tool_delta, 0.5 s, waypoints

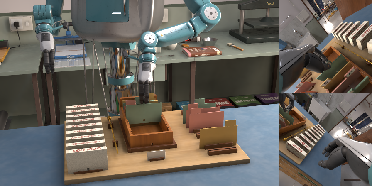R -351 448 1462, 0 100 0, 17 0 -99, 25, tips 15 27 125, 21 66 125, 4 67 125. L -1 547 1363, -6 100 -6, -4 6 100, 0, tips 16 -41 123, 20 -54 125, 4 -53 124. Base. Camera 690, -1 36 93, 100 3 0

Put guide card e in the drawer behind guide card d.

R500500500500500500501t500499499i500500500m500500500 L499502526500500500500t500499500i500502500m500501500 B500500500
